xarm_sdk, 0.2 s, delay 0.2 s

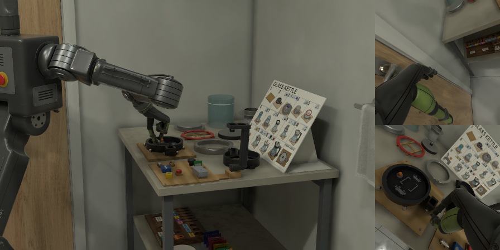R 437 -291 78, 0 2 -100, 82 -57 -1, 0, tips 15 35 124, 17 54 125, 6 45 63, -10 43 56, -22 42 51. L 445 287 118, -2 2 -100, -97 22 2, 96, tips 15 12 123, 21 -106 124, 4 -106 125, -13 -107 122, -28 -104 102. Base. Camera -1230 -1365 623, 84 48 -24, 49 -87 0
right.set_servo_cartesian([437.2, -291.1, 77.7, -179.3, -0.7, 55.3])
right.set_gripper_position(0)
right.move_thumb(15.4, 35.2, 124.3)
right.move_index(16.8, 53.8, 125.4)
right.move_middle(6.2, 44.9, 62.7)
right.move_ring(-10.3, 42.9, 56.0)
right.move_little(-21.9, 41.7, 50.5)
left.set_servo_cartesian([445.3, 287.3, 117.8, 178.9, 0.9, -103.0])
left.set_gripper_position(850)
left.move_thumb(15.1, 12.0, 123.1)
left.move_index(21.1, -105.7, 124.2)
left.move_middle(4.0, -106.2, 125.3)
left.move_ring(-12.5, -106.9, 121.6)
left.move_little(-28.2, -104.4, 102.2)
base.move(0.0, 0.0, 0.0)

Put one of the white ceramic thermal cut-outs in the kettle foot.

right.set_servo_cartesian([437.3, -291.0, 77.7, -179.3, -0.7, 55.3])
right.move_thumb(18.4, 47.2, 121.3)
right.move_index(17.8, 42.9, 121.4)
right.move_middle(6.1, 44.6, 63.0)
right.move_ring(-10.6, 42.4, 55.7)
right.move_little(-21.2, 40.9, 51.0)
left.set_servo_cartesian([445.4, 287.5, 117.7, 178.9, 0.8, -103.0])
left.move_thumb(15.0, 12.0, 123.1)
left.move_ring(-12.6, -106.9, 121.5)
base.move(-0.8, 5.2, 1.5)
